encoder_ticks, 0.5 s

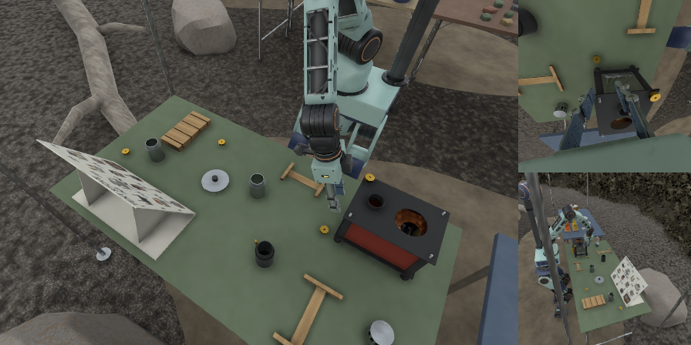R joints 22 33 39 115 -2 40 91, 437 160 195, -9 31 -94, -97 -22 2, 48. Torso joints 356. Base. Camera 905 207 866, -50 -33 -80, -54 84 0
2304,2429,2495,3352,2023,2501,3085,48,356,0,0,2048

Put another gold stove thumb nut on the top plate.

2251,2588,2409,3329,1982,2366,3050,49,356,0,0,2048
